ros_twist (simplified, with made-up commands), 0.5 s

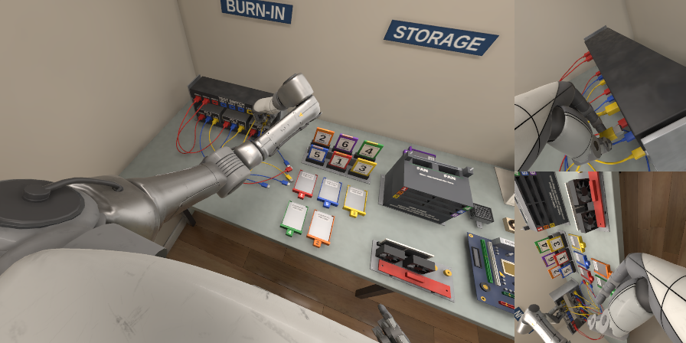R 230 -225 199, 62 71 32, 49 -4 -87, 9, tips 16 33 135, 16 68 135, 7 47 80, -11 44 71. L 734 242 159, 13 1 -99, 3 -100 0, 1, tips 17 -39 134, 18 -63 135, 7 -49 67, -11 -47 60. Base. Head 22 55. Camera 120 26 746, 53 22 -82, 38 -93 0

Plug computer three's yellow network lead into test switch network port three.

right_twist: {linear: {x: 0.000, y: 0.000, z: 0.000}, angular: {x: 0.00, y: 0.00, z: 0.00}}
right_gripper: {position: 0.009}
right_thumb: {thumb_x: 0.000, thumb_y: 0.000, thumb_z: 0.000}
right_index: {index_x: 0.000, index_y: 0.000, index_z: 0.000}
right_middle: {middle_x: 0.000, middle_y: 0.000, middle_z: 0.000}
right_ring: {ring_x: 0.000, ring_y: 0.000, ring_z: 0.000}
left_twist: {linear: {x: 0.016, y: 0.000, z: -0.001}, angular: {x: 0.00, y: 0.00, z: 0.00}}
left_gripper: {position: 0.000}
left_thumb: {thumb_x: 0.000, thumb_y: 0.000, thumb_z: 0.000}
left_index: {index_x: 0.000, index_y: 0.000, index_z: 0.000}
left_middle: {middle_x: 0.000, middle_y: 0.000, middle_z: 0.000}
left_ring: {ring_x: 0.000, ring_y: 0.000, ring_z: 0.000}
cmd_vel: {linear: {x: 0.000, y: 0.000}, angular: {z: 0.000}}
head: {pan: 0.00, tilt: 0.00}
